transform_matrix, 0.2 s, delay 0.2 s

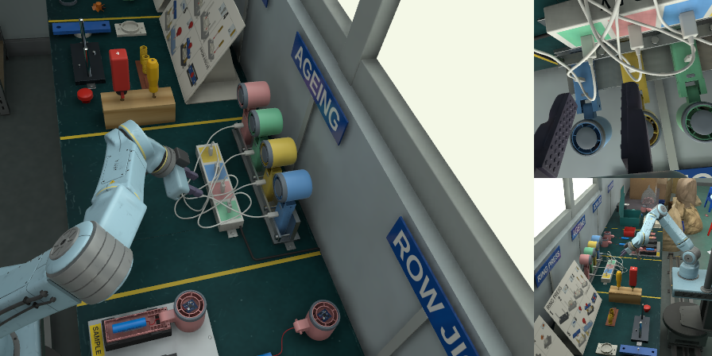R 562 212 124, 71 0 -71, 0 100 1, 38. Base. Camera 365 -483 1033, 31 56 -77, 94 -30 16
matrix: -0.708 0.005 0.706 0.562 0.009 1.000 0.002 0.212 -0.706 0.008 -0.708 0.124; gripper: 0.038
base: 0.000 0.000 0.000

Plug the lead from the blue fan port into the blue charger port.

matrix: -0.638 0.004 0.770 0.546 0.007 1.000 0.000 0.110 -0.770 0.006 -0.638 0.135; gripper: 0.046
